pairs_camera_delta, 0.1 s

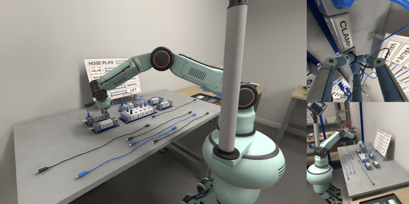R -311 37 970, -14 41 90, 6 -90 42, 6, tips 0 -19 147, 8 0 144, -6 0 143. Base. Camera 1321, 3 -93 -36

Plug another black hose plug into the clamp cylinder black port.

position x=+0 y=-1 z=+0 grip=-6 thumb thumb_x=+0 thumb_y=+0 thumb_z=+0 index index_x=-4 index_y=+3 index_z=-2 middle middle_x=+5 middle_y=+2 middle_z=-3 | base forward=+0 left=+0 turn_left=+0.0
